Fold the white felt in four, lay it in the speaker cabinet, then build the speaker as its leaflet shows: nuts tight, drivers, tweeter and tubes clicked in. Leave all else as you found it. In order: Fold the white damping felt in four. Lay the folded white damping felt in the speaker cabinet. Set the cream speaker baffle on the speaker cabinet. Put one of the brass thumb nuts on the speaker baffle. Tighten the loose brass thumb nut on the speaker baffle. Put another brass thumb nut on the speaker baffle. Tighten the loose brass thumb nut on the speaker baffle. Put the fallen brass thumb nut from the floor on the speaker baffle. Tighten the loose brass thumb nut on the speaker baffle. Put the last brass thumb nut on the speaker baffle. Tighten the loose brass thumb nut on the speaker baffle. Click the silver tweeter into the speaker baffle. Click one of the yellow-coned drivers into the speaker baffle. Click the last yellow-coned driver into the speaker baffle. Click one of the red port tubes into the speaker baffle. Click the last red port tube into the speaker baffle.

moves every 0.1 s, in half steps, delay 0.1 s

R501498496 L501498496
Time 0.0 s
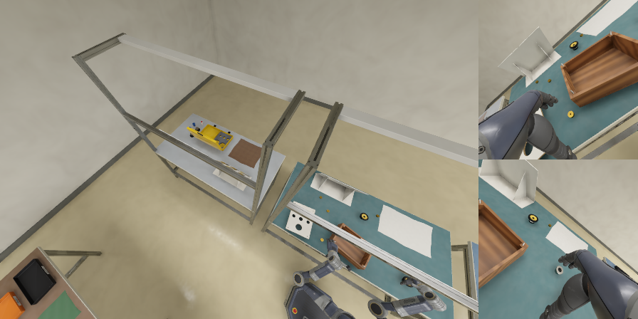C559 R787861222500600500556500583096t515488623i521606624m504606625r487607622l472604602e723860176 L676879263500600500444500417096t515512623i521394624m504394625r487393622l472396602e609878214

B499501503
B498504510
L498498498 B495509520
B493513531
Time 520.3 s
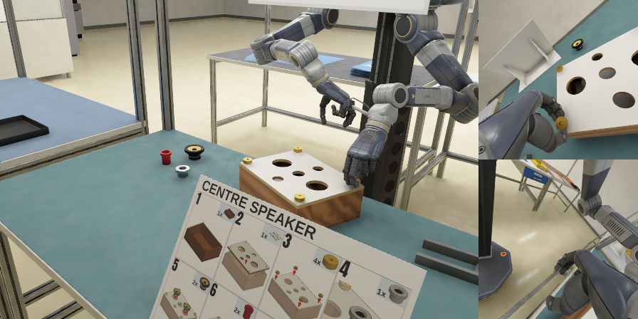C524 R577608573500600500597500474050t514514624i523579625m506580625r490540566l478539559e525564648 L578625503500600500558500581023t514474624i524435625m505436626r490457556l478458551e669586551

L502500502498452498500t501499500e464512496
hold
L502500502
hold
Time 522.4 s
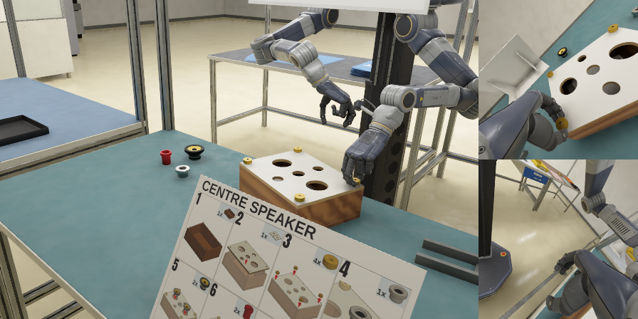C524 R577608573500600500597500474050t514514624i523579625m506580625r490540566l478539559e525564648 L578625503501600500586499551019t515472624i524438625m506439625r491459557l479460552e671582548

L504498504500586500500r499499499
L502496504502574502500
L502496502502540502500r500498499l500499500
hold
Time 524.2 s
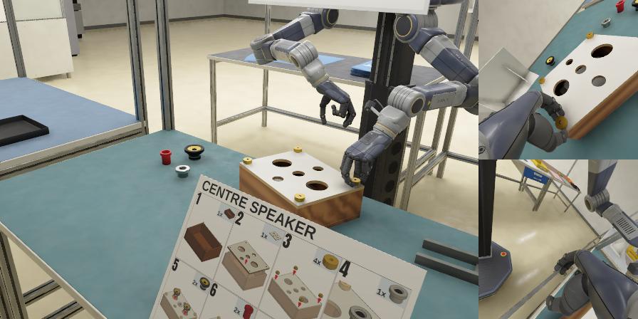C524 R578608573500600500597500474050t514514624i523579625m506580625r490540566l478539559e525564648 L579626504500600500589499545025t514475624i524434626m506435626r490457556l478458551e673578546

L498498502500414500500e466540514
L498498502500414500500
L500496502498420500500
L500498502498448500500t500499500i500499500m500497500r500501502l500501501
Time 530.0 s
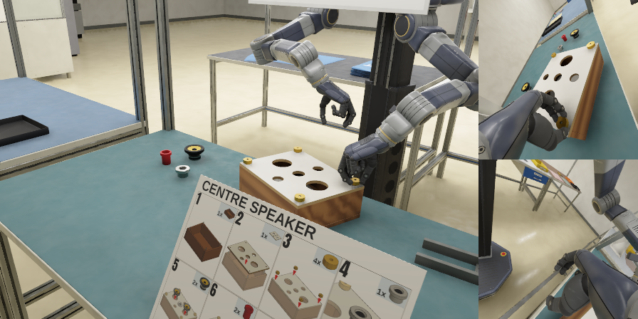C524 R577609573500600500597500474050t514514624i523579625m506580625r490540566l478539559e525564648 L578625503499600500597501477015t517470624i528440625m507440625r490457556l478458551e667573539

L502498504500542500500i493521491e464482476
L502498504500528500500
Lt497469487i495523490m499512495
hold
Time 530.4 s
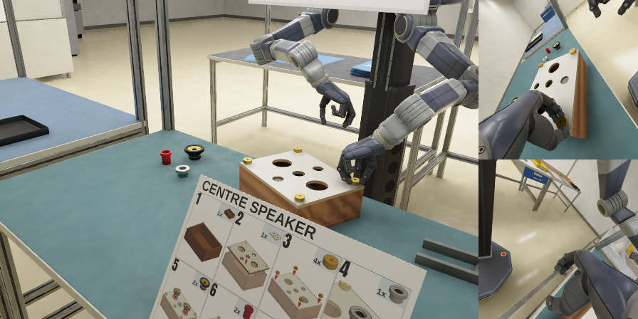C524 R577609573500600500597500474050t514514624i523579625m506580625r490540566l478539559e525564648 L578625503499600500589501455016t520470624i522437626m506442625r490457556l478458551e661570535

hold
L502498504498510498500t495470487m501512494
L502498504498520498500
L502498504500524500500
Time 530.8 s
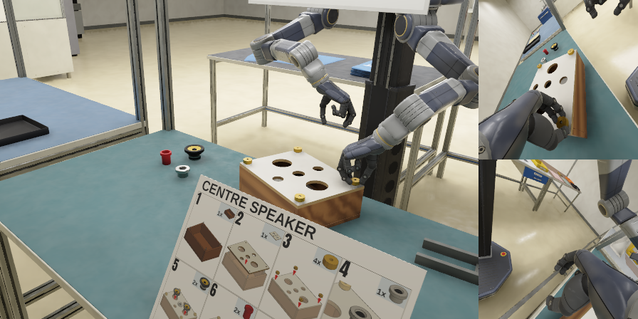C524 R577609573500600500597500474050t514514624i523579625m506580625r490540566l478539559e525564648 L578625503500600500587500451015t520470624i526438626m506442625r490457556l478458551e660570535

L504498506500522500500t494470487m500511495
L504498506500516500500
hold
Lt492470487
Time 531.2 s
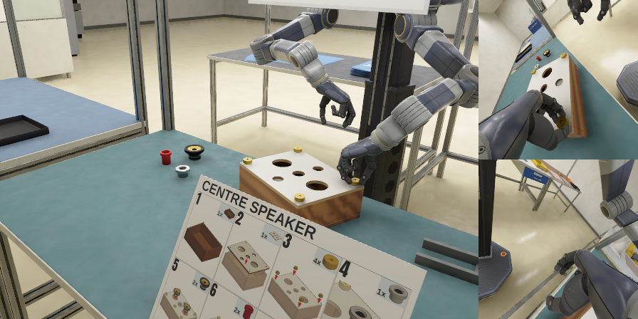C524 R577609573500600500597500474050t514514624i523579625m506580625r490540566l478539559e525564648 L578625503499600500580501440015t520470624i526438626m506442625r490457556l478458551e656569533

hold
R498498506500502500500 Lt494477492i495518493m500508496
R488498514500514500500 Lt498492498i498506498m500503499
R476500524500526500500 L504498506500500498500t501501500i500499500m500499500
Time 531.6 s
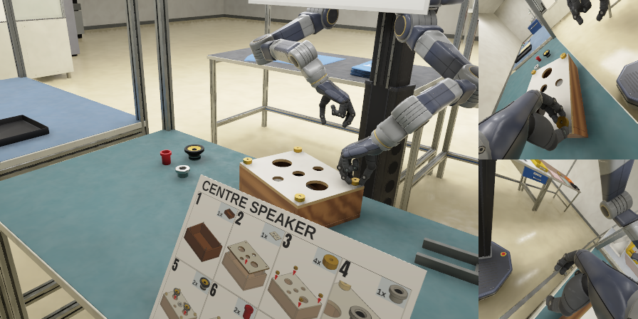C524 R577608573500600500596500472050t514514624i523579625m506580625r490540566l478539559e524564648 L578625503499600500580501440015t519470624i526438626m506441625r490457556l478458551e656569533

R470500532500532500500 Lt500502500i500498500m500498500
R468498532500534500500 L504496506500502498500t500503500i500497500m500497500
R468498532498534500500e478506556 L502478506t499504500i500497500m500496500
R468498532500534500500 L498460508500500500500t498511500i499488499m501485500r500502504l501502502
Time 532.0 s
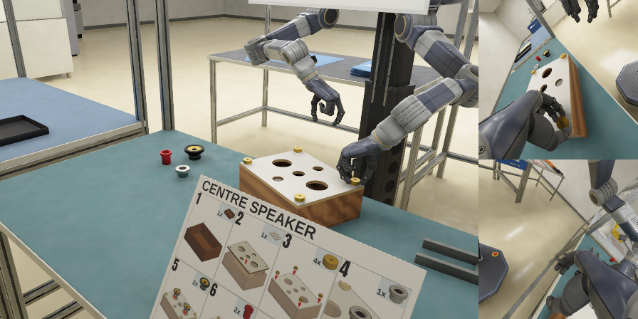C524 R570608579500600500587500450050t514514624i523579625m506580625r490540566l478539559e520567659 L578625503500600500580500440021t520473624i526435626m505438625r490457556l478458551e656568533

R468498532500534500500 L478450520498490500500t497518500i499482499m501476498r500501504l501503503
R468500532500534500500 L454452534500480500500t496514501i498485500m501481500r500502507l500501504e500486494
R466500532500534500500 L432460546500472500500t497508500m500491500l500501503e492488492
R464498532500534500500 L420468556500470500500r500500504e484494494
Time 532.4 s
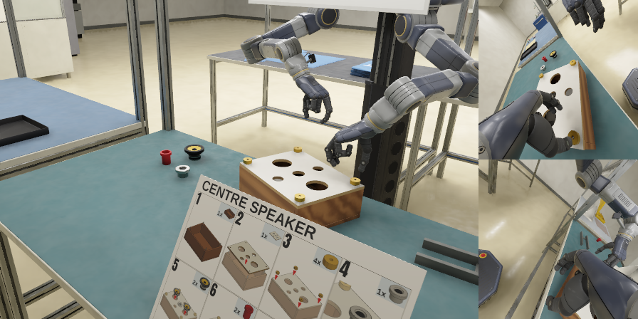C524 R563609585500600500571500429050t514514624i523579625m506580625r490540566l478539559e516568672 L571615508500600500586500449057t517489624i525418626m506416625r490459561l478460555e657566532

R466498532500534500500 L420474558500472500500t499500500r500500502l500500502e474494492
R468500532500532500500 L428476552500474500500r500500502l501500502e470494492
R470500530500522500500 L444482540500482502500e470492492
R474498526500512500500 L462486528500492502500r500500502l501500502
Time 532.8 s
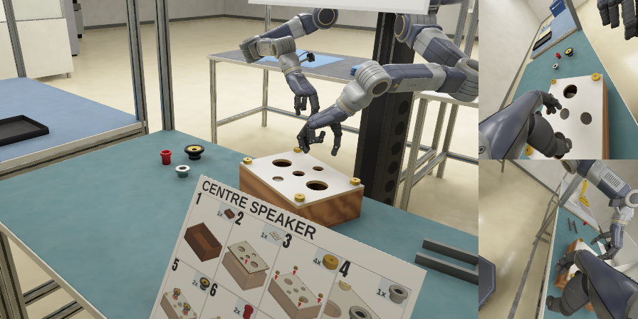C524 R555609592500600500551500414050t514514624i523579625m506580625r490540566l478539559e515570684 L554610519501600500594499467058t515490624i524417626m506416625r490459565l478461557e652564530

R484500516 L482492516
Ll500500502
hold
hold
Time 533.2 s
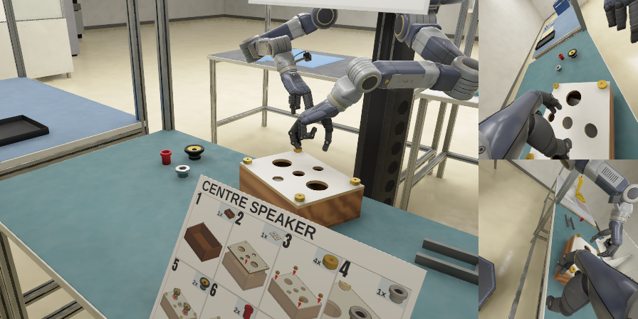C524 R552609594501600500549500413050t514514624i523579625m506580625r490540566l478539559e515570689 L551609522500600500595500469058t515490625i524417626m506417625r490459566l479461559e649563529

hold
R500498502500502500500 B501500499
B507503492
B518508480
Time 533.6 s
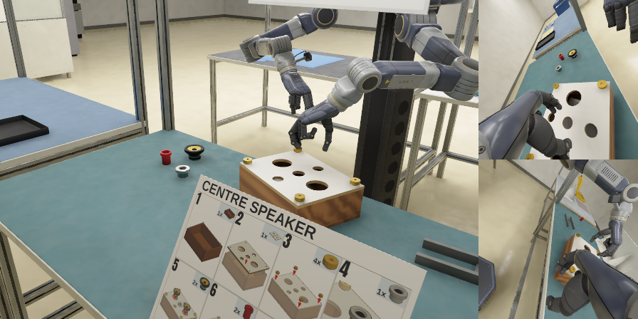C524 R552608594500600500548500412050t514514624i523579625m506580625r490540566l478539559e515570689 L550608522500600500595500468058t515490625i524417626m506417625r490459566l479461560e649563529

B530512466
B539515456
B545517449
B546518448
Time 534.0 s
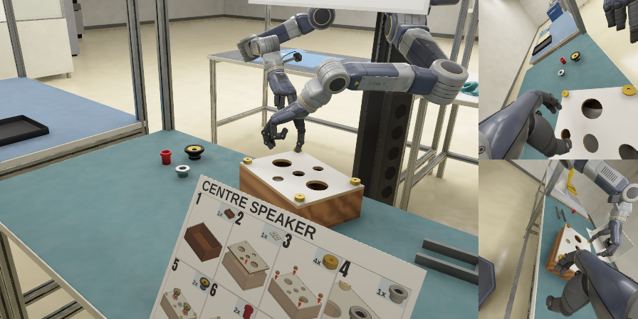C524 R537608591500600500538500407050t514514624i523579625m506580625r490540566l478539559e512570689 L527608519500600500591500458058t515490625i524417626m506417625r490459566l479461560e630563518

B543517452
B535514460
B524509471
B512504485
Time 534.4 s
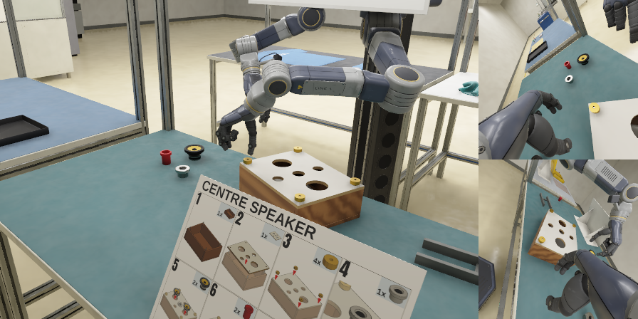C524 R517609588501600500525500403050t514514624i523579625m506580625r490540566l478539559e506570690 L498609519500600501584500446058t515490625i524417626m506417625r490459566l479461560e599563503

hold
hold
hold
hold
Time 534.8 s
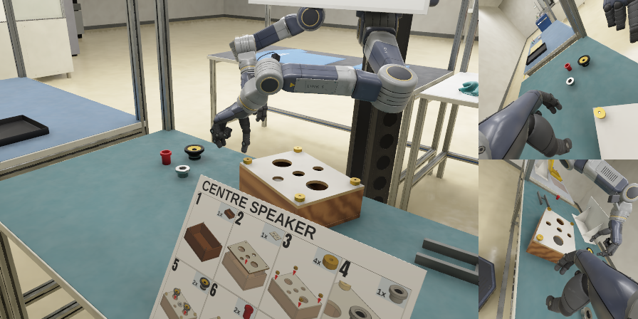C524 R516608590500600500523500403050t514514624i523579625m506580625r490540566l478539559e505570691 L496608520500600500583500445058t515490625i524417626m506417625r490459566l479461560e593563501

hold
hold
hold
L504496504
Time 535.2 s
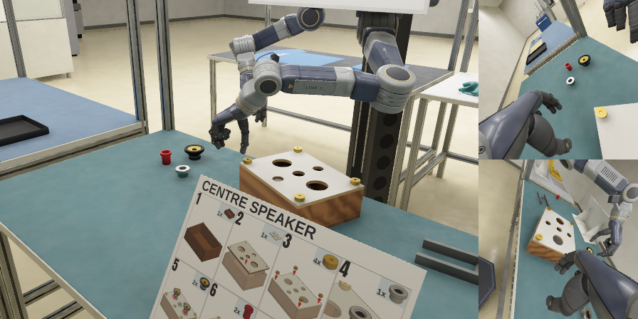C524 R515609589501600500523500403050t514514624i523579625m506580625r490540566l478539559e505570690 L495609520500600500583500445058t515490625i524417626m506417625r490459566l479461560e593563501

R504498504
hold
L490504512
L476510528500498500500
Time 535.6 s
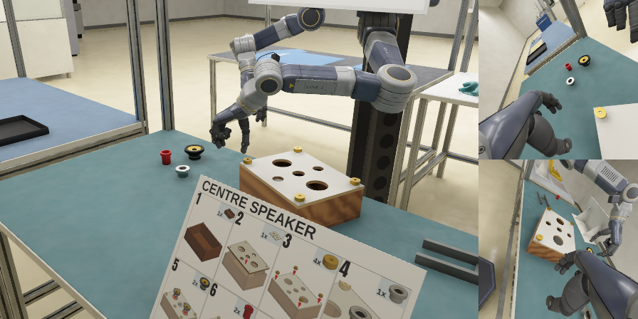C524 R516608589500600500523500403050t514514624i523579625m506580625r490540566l478539559e505570690 L495609520500600500583500445058t515490625i524417626m506417625r490459566l479461560e593563501

L462516548
L450518562500496500500
L442520570500496500500e436498516
L438520574498496502500
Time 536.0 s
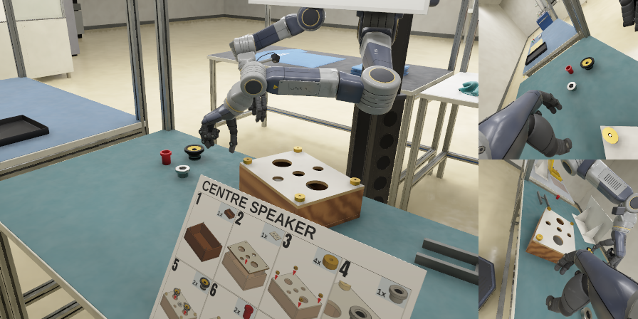C524 R516609589500600500523500403050t514514624i523579625m506580625r490540566l478539559e505570690 L486613531500600501585500447058t515490625i524417626m506417625r490459566l479461560e584564503

L436520574498494502500
L436522576
L438524576500496502500e426500540
L438526574500494502500e428498544
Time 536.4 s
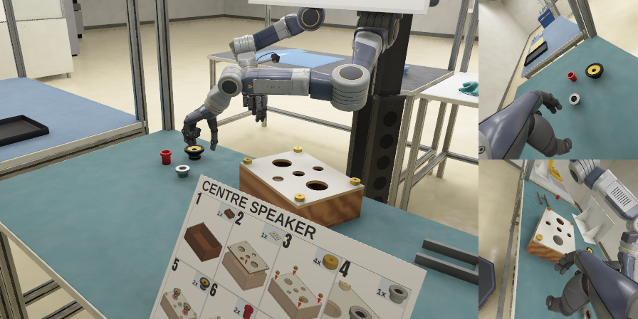C524 R516609589500600500523500403050t514514624i523579625m506580625r490540566l478539559e505570690 L471618547500600500586500449058t515490625i524417626m506417625r490459566l479461560e569564509

L440532570500494502500e430504552
L444540570500496500500e436508558
L454548556498496500500
L468554538498498502500
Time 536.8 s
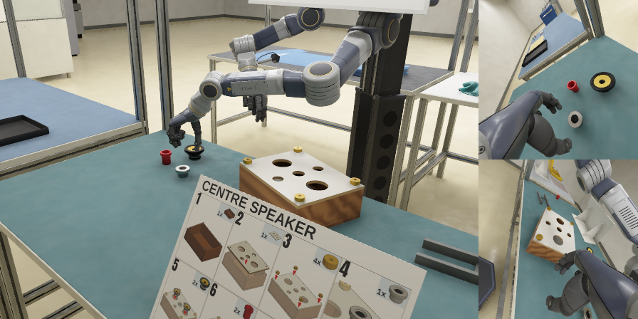C524 R516609589500600500523500403050t514514624i523579625m506580625r490540566l478539559e505570690 L458626562501600500588499452058t515490625i524417626m506417625r490459566l479461560e554565520

R502498500 L484548520
L496538508
L502522502
hold
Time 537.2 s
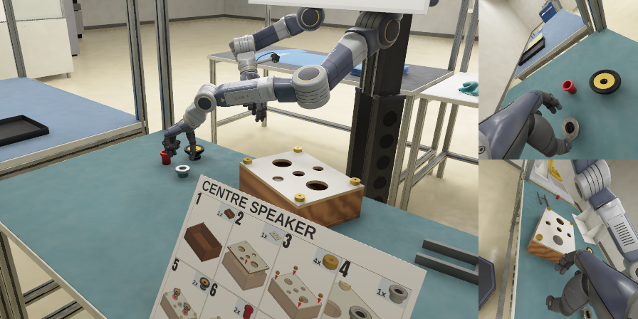C524 R516608589501600500523500403050t514514624i523579625m506580625r490540566l478539559e505570690 L454636566500600500588500453058t515490625i524417626m506417625r490459566l479461560e549569528

L502500500
hold
hold
L504508500
L504524498
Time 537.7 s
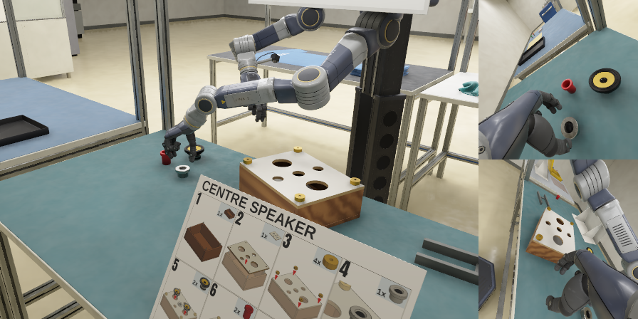C524 R516608589501600500523500403050t514514624i523579625m506580625r490540566l478539559e505570690 L454636565500600500588500453058t515490625i524417626m506417625r490459566l479461560e549570528

L502532498
L502532500
L502530500
L502526500
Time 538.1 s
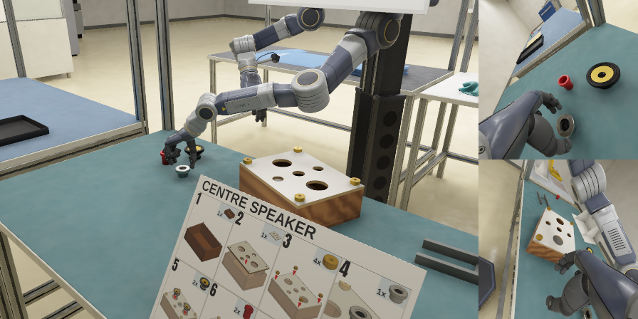C524 R516608589501600500523500403050t514514624i523579625m506580625r490540566l478539559e505570690 L455643565500600500588500453058t515490625i524417626m506417625r490459566l479461560e549573531

L504516500
hold
hold
hold
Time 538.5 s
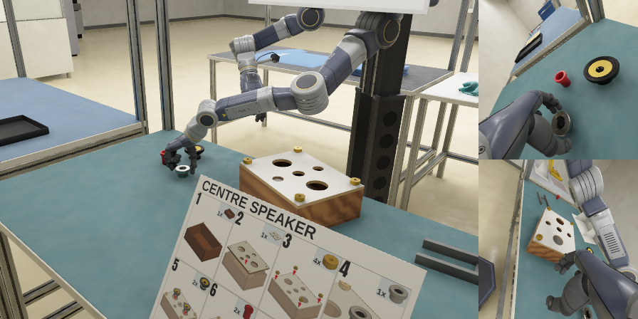C524 R516608589501600500523500403050t514514624i523579625m506580625r490540566l478539559e505570690 L455647565500600500588500453058t515490625i524417626m506417625r490459566l479461560e549575532

L502498502
Lt500498500i499501500m500501500
Lt500495500i499504500m500505500
hold
Lt500496500i500504500m500505500
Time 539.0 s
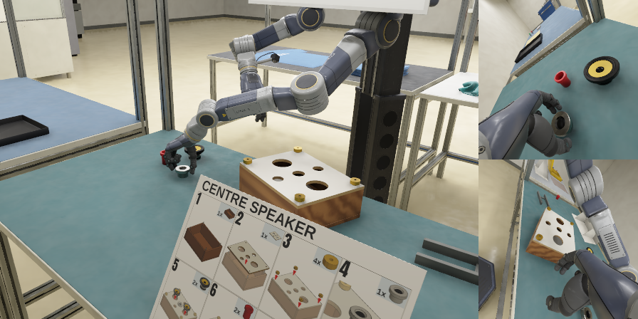C524 R516608589501600500523500403050t514514624i523579625m506580625r490540566l478539559e505570690 L454647565500600500588500453055t515488625i524418626m506418625r490459566l479461560e549575533

Lt500496500i500505500m500505500
Lt500496500i500505500m500505500
Lt500496500i500506500m500505500
Lt500501500i500506500m500499500
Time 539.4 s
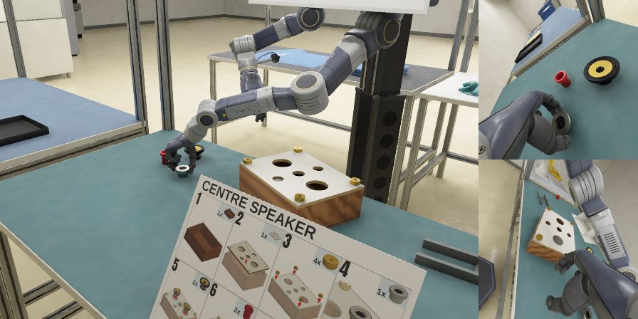C524 R516608589501600500523500403050t514514624i523579625m506580625r490540566l478539559e505570690 L454647565500600500588500453045t515484625i523424626m506424625r490459566l479461560e549575533

Lt500495499i500503499m500502499r500500499
Lt501486497i500506498m500505498r500500497l500500498
Lt501478496i499508498m500509498l501500497
Li499510498m500509498r500500497
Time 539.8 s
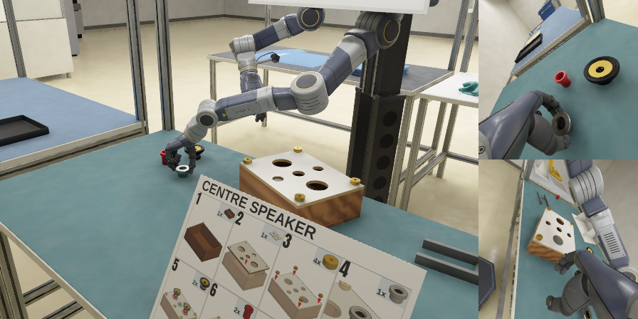C524 R516608589501600500523500403050t514514624i523579625m506580625r490540566l478539559e505570690 L454647565500600500588500453042t515483624i524426625m506425625r490459565l478461559e549575533

L502498500500498500500t501480496i499511498m500510498r500500497l501499497
hold
L502498502500500500500t502480496r500500497l501500498
Li498511498r500500497l500500498
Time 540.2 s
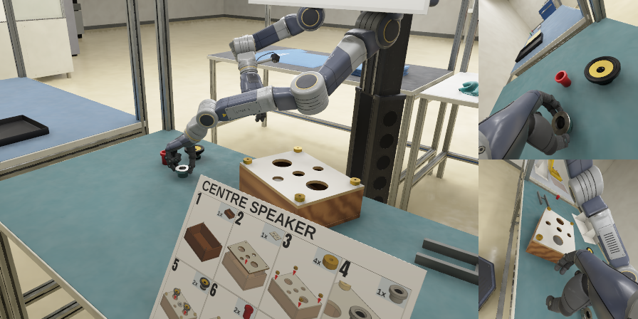C524 R516608589501600500523500403050t514514624i523579625m506580625r490540566l478539559e505570690 L454647565500600500589500454040t515481624i524426625m506426625r490459562l479460555e549575533

hold
Lr500499497l500500498
hold
L504484500r500499498l500499498e498488492
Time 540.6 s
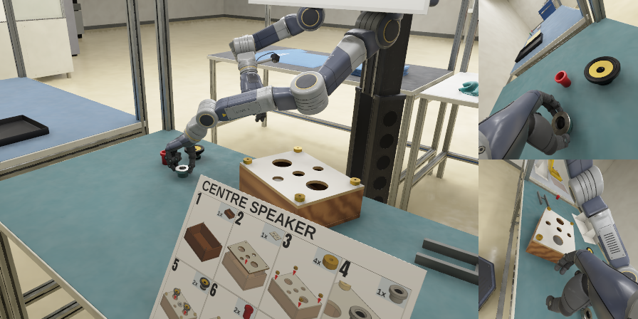C524 R516608589501600500523500403050t514514624i523579625m506580625r490540566l478539559e505570690 L454647565500600500589500454040t515481624i524426625m506426625r490459558l479460553e549575533

L504462500
L508440498500504500500
L518430494500506500500r500499499l500499499
L534420484500508500500
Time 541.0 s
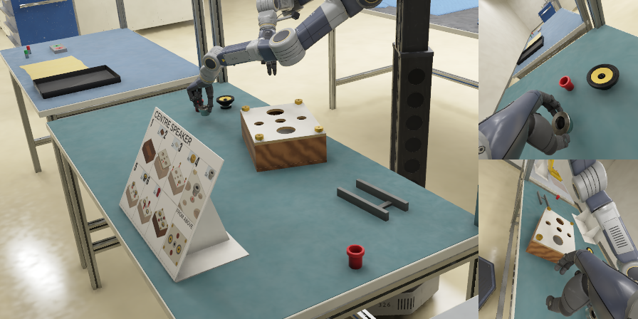C525 R517656765501600500487500401050t514514624i523579625m506580625r490540566l478539559e543617864 L452685764500600500565500424040t515481624i524426625m506426625r490458557l478459551e527618697

L540418459500510500500e514472435
L552424444500512500500e527474424
L561436434502512499500e539482421
L567448428501512497500
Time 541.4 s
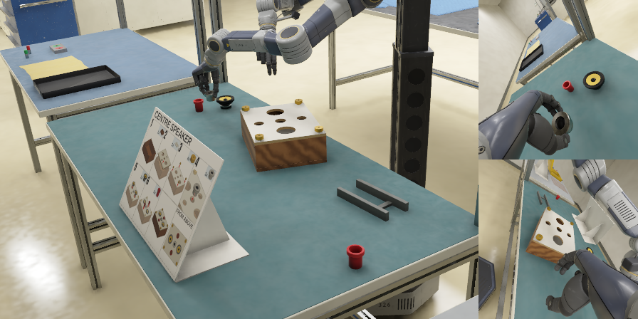C525 R517656765500600500487500401050t514514624i523579625m506580625r490540566l478539559e543617864 L461668754499600500559500419040t515481624i524426625m506426625r490458556l478458551e531613682

L570454424499512498500
L572462426499512498500
L574468423499512498500e569498440
L575474422501512497500e575498444
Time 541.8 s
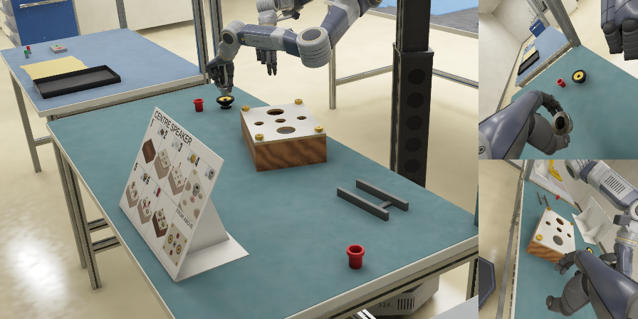C525 R517655765500600500487500401050t514514624i523579625m506580625r490540566l478539559e543617864 L476659737499600500552500415040t515481624i524426625m506426625r490458556l478458551e544611666

L575480420499512498500e579498449
L575484420499512498500e582500456
L575488420500512500500e587506465
L575494420502512499500t503480496m500510497r499499500e590508472
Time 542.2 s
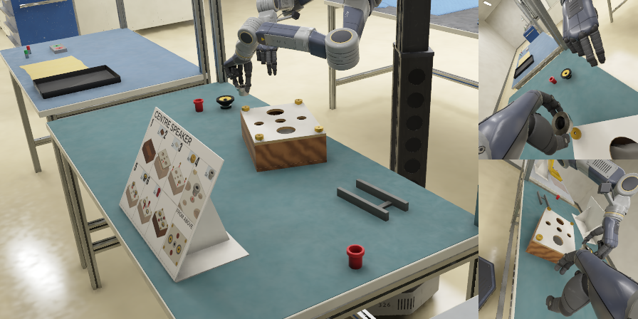C525 R517655765500600500487500401050t514514624i523579625m506580625r490540566l478539559e543617864 L492655720499600500544500410040t515481624i524426625m506426625r490458556l478458551e562611654

L577498420501512497500e588506479
L575504420499510498500e587504486
L575510420499510498500e587506493
L566522430499508498500e577510501
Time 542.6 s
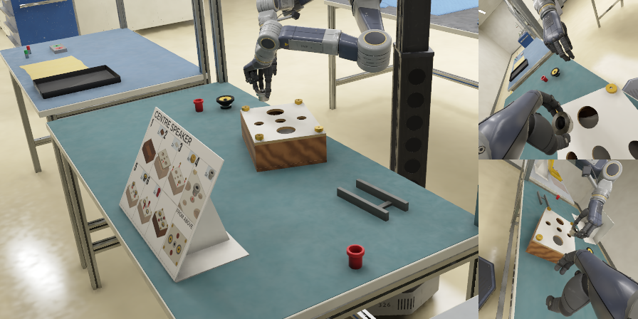C525 R517655765500600500487500401050t514514624i523579625m506580625r490540566l478539559e543617864 L508655702499600500537500407040t517482624i524426625m506426625r489457556l478458551e583613649

L553536443e563514508
L535540463e542516510
L518538485e518514508
L507524497
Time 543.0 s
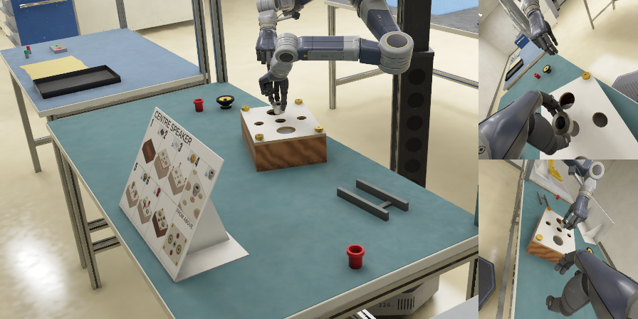C525 R517656765500600500487500401050t514514624i523579625m506580625r490540566l478539559e543617864 L518663691500600500535500406040t517482624i524426625m506426625r489457556l478458551e598616650

L502508499
hold
hold
L503500503
L501502504
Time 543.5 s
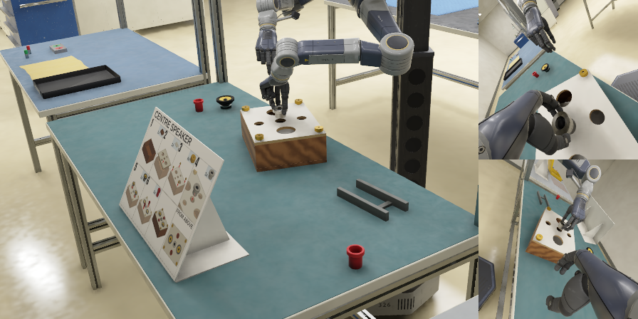C525 R517655765500600500487500401050t514514624i523579625m506580625r490540566l478539559e543617864 L518665691500600500535500406040t517482624i524426625m506426625r489457556l478458551e599617651

L501506504
L501510502t500480496
L503512501
L503512501
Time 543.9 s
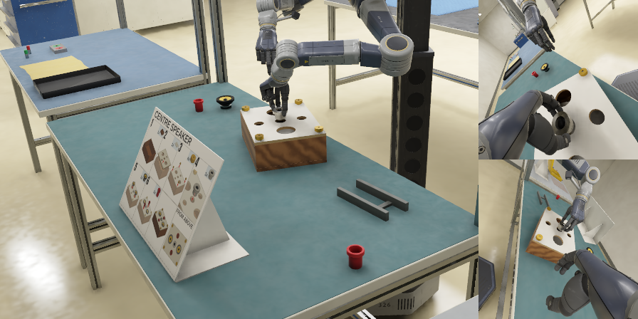C525 R517655765500600500487500401050t514514624i523579625m506580625r490540566l478539559e543617864 L518667691500600500535500406040t517482624i524426625m506426625r489457556l478458551e599618652

L503512501
L503512501
L503516501
L503522503
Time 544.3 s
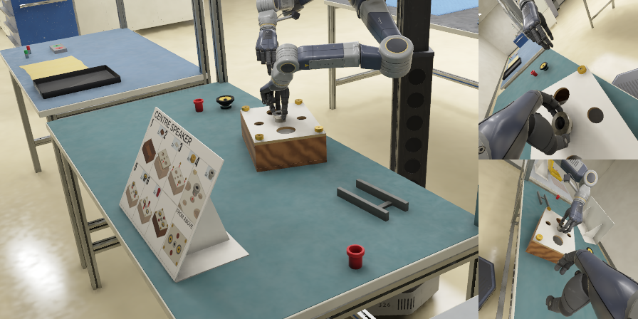C525 R517655765500600500487500401050t514514624i523579625m506580625r490540566l478539559e543617864 L517670691500600500535500406040t515482624i524426625m506426625r489457556l478458551e599619652

L503514501
hold
hold
Lt502485497i499508499m500508498
